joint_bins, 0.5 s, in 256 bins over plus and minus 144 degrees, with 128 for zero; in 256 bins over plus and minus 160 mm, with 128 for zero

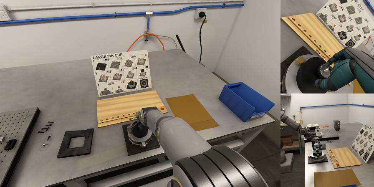R joints 29 -13 32 140 12 15 -4, 410 29 106, -1 0 -100, 100 -4 -1, 24, tips 13 14 105, 13 65 105, 5 37 63. Torso joints 579. Base. Camera 21 136 660, 73 -21 -65, -27 -96 0

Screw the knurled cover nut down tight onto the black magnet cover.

115 136 104 120 155 149 65 74 129 129 128 128 128 128 128 128 128 128 128 128 128
